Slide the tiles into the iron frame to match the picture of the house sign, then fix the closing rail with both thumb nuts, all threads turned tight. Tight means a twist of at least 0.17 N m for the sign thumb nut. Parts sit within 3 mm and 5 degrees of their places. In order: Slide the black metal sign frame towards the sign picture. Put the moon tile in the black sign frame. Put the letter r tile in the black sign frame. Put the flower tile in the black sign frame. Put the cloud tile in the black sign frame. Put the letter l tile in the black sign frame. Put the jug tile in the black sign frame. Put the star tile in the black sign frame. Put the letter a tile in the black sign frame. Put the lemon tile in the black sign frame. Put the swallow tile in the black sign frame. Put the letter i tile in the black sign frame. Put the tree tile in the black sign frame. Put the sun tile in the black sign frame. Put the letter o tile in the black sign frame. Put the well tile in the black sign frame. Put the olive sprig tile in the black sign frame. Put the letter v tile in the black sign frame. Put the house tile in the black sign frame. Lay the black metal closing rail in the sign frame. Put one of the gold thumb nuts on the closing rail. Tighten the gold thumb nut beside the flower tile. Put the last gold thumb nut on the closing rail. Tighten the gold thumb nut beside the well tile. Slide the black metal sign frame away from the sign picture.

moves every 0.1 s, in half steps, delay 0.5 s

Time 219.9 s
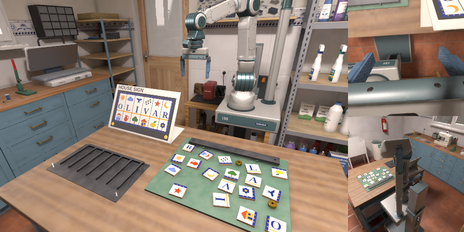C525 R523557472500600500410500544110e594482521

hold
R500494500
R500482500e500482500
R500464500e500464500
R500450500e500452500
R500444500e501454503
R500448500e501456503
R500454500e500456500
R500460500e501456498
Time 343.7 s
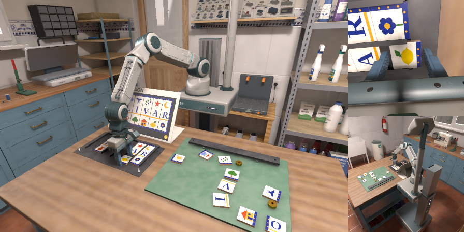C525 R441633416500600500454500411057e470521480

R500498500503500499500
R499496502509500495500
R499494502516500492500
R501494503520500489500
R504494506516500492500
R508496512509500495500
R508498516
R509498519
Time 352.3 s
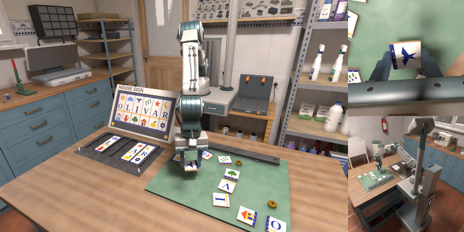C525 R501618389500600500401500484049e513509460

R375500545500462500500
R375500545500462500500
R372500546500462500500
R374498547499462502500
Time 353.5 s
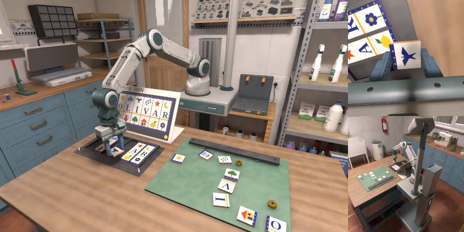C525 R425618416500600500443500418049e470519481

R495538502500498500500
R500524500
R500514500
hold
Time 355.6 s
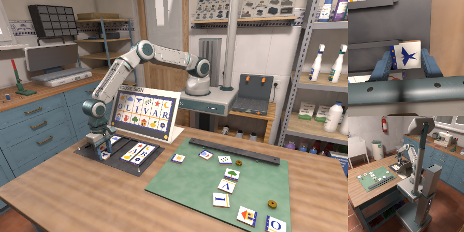C525 R417633429500600500454500411049e461524489

hold
R500500500
hold
hold
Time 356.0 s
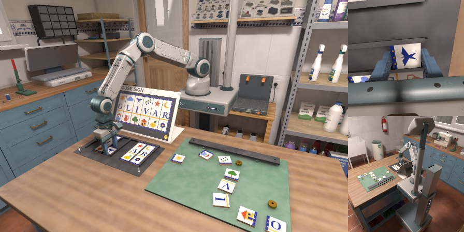C525 R421633435500600500454500411049e461520492

hold
R500500500500500500510
R500500500500500500508
hold
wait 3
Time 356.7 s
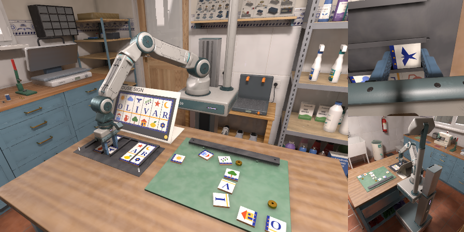C525 R421633435500600500454500411054e462520491

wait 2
R500494500
R500482500
R503462499
R509440495500502500500
R521430485500506500500
R543444470500514500500
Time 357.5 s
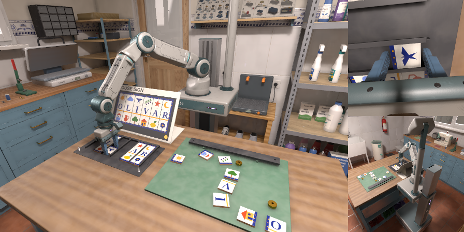C525 R421632435500600500454500411057e462520492

R568466452500522500500
R589486437501528498500
R602496428501532498500
R608500424500534500500
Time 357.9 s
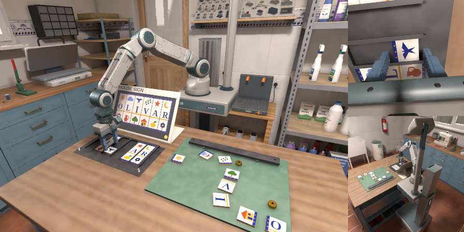C525 R424620434500600500452500412057e465513493

R610500423500536500500
R610500424500536500500
R610500424500534500500
R608500424500534500500
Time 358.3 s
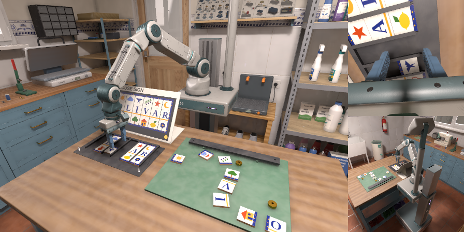C525 R442618421500600500435500424057e474508485

R610500423501534498500
R608500424501536498500
R610500424500536500500
R610500424500536500500
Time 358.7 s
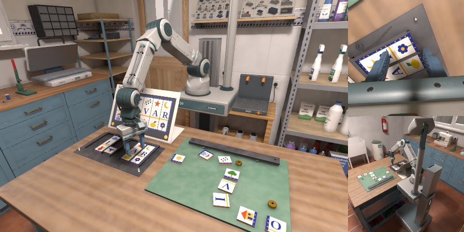C525 R461618408500600500420500440057e487507474

R610500423500534500500
R608502424500534500500
R608500424500534500500
R610500424500536500500
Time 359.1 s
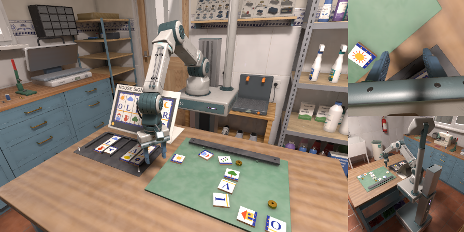C525 R483618393500600500408500461057e500510464

R607500425500534500500
R606502427498534499500
R595504433498530499500
R576512447500524500500
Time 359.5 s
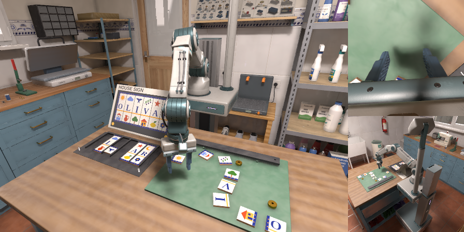C525 R505618378500600500401500484057e515518454

R550524464500516500500
R526530480498510499500
R510528491498504499500
R503520497
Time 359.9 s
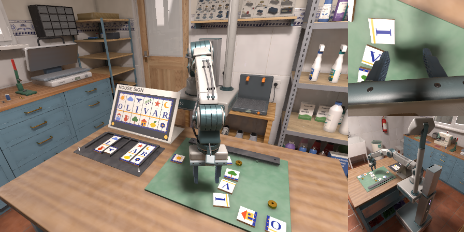C525 R526618363500600500400500508057e529532447

R500512500
R500504500
hold
R500500500
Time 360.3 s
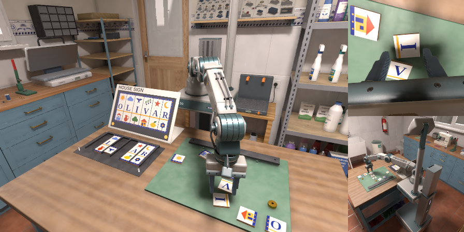C525 R534624358500600500401500516057e533544444

hold
hold
R497506501
R496512500
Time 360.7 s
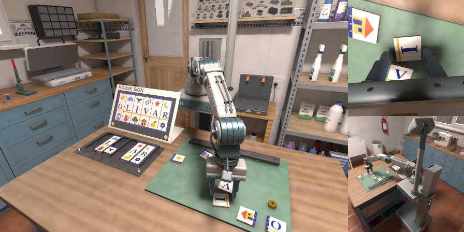C525 R534625358500600500401500516057e533545444

R495516502
R494516500
R496516500
R498516499
R500516500
R500516500
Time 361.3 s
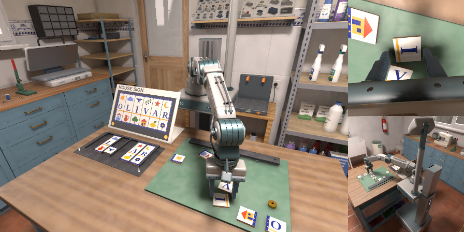C525 R533627358500600500401500516057e533546444

R499512502
hold
hold
hold
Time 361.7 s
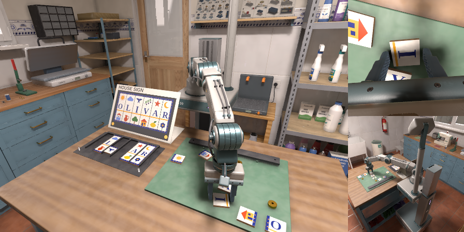C525 R532630358500600500401500516057e533548443

R500500500500500500460
R500500500500500500460
R500500500500500500460
R500498500500500500490
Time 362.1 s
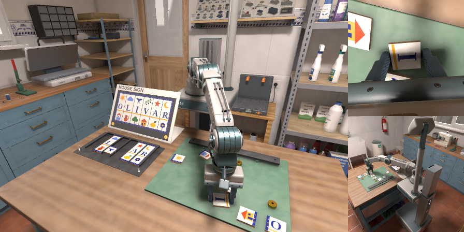C525 R532631358500600500401500516057e533549443

R500498500500500500490
R500500500500500500490
R500500500
hold
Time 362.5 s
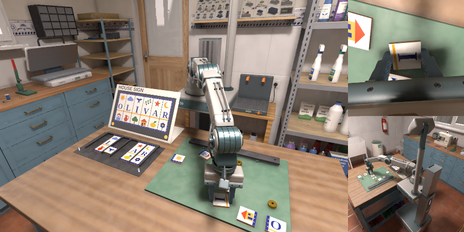C525 R532631358500600500401500516049e533549443

R500498500
R500486500
R500468500
R491448505500504500500
R480436511500508500500
R456442523500520500500
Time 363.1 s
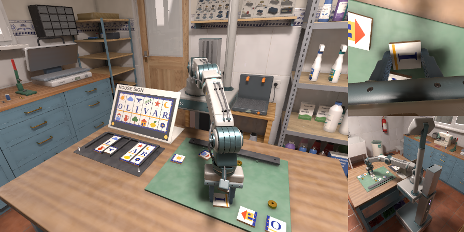C525 R532631358500600500401500516049e533550443

R433462537500530500500
R406484549502542501500
R389494558501550498500
R382500564501554498500
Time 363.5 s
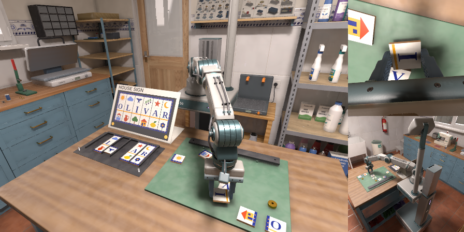C525 R531623359500600500402500518049e532541444

R379500567500554500500
R380498565502554501500
R378498564502554501500
R379500562500554500500
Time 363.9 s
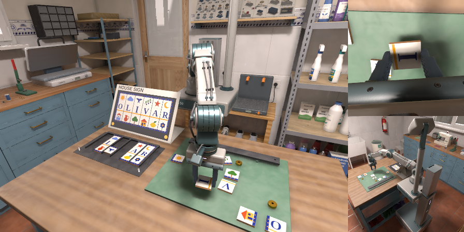C525 R514618368500600500410500544049e523527449

R380500565500554500500
R380498565500556500500
R380500565500556500500
R380500565500554500500
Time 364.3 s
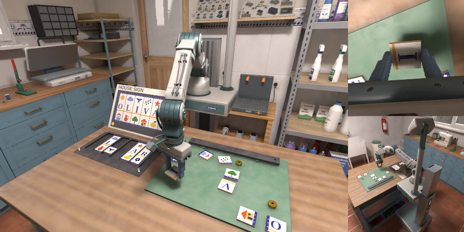C525 R486618382500600500436500577049e513518455

R380500565502554501500
R381500563502554501500
R381500563500554500500
R380500565499554502500
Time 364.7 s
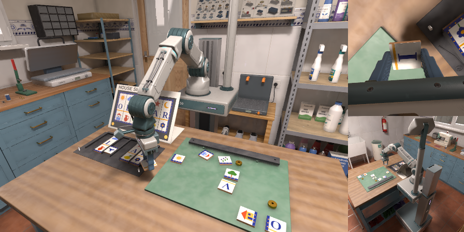C525 R465618393500600500466501594049e502515460

R380498565499554502500
R391500559500550500500
R405506551500542500500
R433520537500530500500
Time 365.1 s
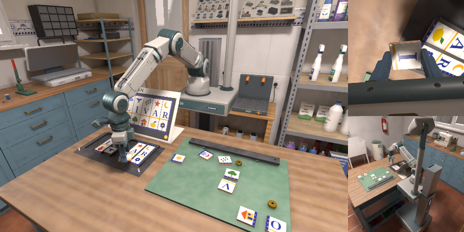C525 R438618407500600500508500600049e492518464

R458536524499520502500
R480544511
R492540503500504500500
R500528500
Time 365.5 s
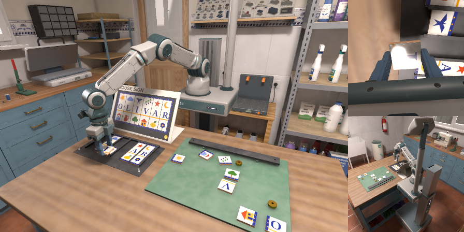C525 R419618417500600500537500593049e481524468

R501518498
hold
R500502500
hold
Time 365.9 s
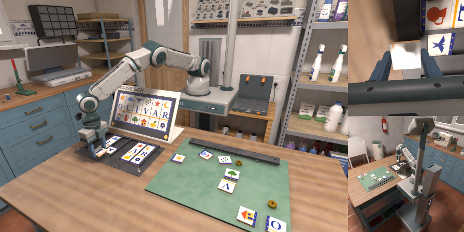C525 R413626420500600500546500589049e476530469

hold
hold
R500508500
R499518502
